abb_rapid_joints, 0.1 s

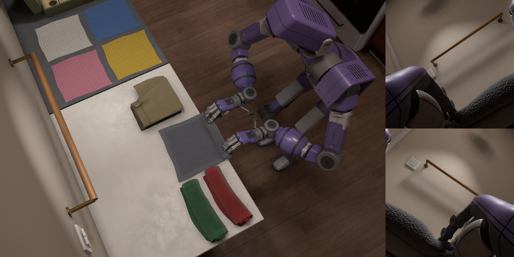R joints 55 35 -76 111 -65 -72 100, 515 -64 818, 84 3 -54, 54 -1 84, 5, tips 16 33 125, 27 53 126, 3 53 126, -13 49 122. L joints 49 39 -69 112 -68 -66 101, 516 94 820, 85 -3 -53, -53 0 -85, 6, tips 16 -35 125, 21 -55 125, 5 -55 126, -13 -51 122. Torso joints 375. Base. Camera 958 632 2415, -20 -39 -90, -89 46 0
T_ROB_R: MoveAbsJ [54.5,35.1,-75.6,110.8,-65.1,-71.5,99.8], vmax, fine, tool0;
T_ROB_R: g_MoveTo 4.8;
T_ROB_R: Set_thumb [16.3,33.1,124.7];
T_ROB_R: Set_index [27.2,53.2,125.6];
T_ROB_R: Set_middle [3.0,52.6,126.3];
T_ROB_R: Set_ring [-12.8,48.6,122.0];
T_ROB_L: MoveAbsJ [49.2,39.2,-68.7,112.4,-67.7,-65.8,101.2], vmax, fine, tool0;
T_ROB_L: g_MoveTo 5.5;
T_ROB_L: Set_thumb [16.2,-34.5,125.0];
T_ROB_L: Set_index [21.0,-54.6,125.4];
T_ROB_L: Set_middle [4.7,-55.4,125.8];
T_ROB_L: Set_ring [-13.2,-51.1,121.6];
Set_torso [374.6];
Set_base [0.0,0.0,0.0];

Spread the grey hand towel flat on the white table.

T_ROB_R: MoveAbsJ [56.0,35.6,-75.5,112.7,-59.7,-71.6,96.8], vmax, fine, tool0;
T_ROB_R: g_MoveTo 0.0;
T_ROB_R: Set_thumb [18.7,64.9,111.8];
T_ROB_R: Set_index [20.1,36.7,118.4];
T_ROB_R: Set_middle [5.0,40.6,120.3];
T_ROB_R: Set_ring [-12.5,47.0,121.4];
T_ROB_L: MoveAbsJ [49.8,39.7,-67.8,114.7,-61.6,-65.2,97.5], vmax, fine, tool0;
T_ROB_L: g_MoveTo 0.0;
T_ROB_L: Set_thumb [18.3,-65.1,111.5];
T_ROB_L: Set_index [19.7,-38.0,118.1];
T_ROB_L: Set_middle [4.8,-44.9,120.8];
T_ROB_L: Set_ring [-12.3,-46.6,119.6];
Set_base [0.1,0.0,0.0];
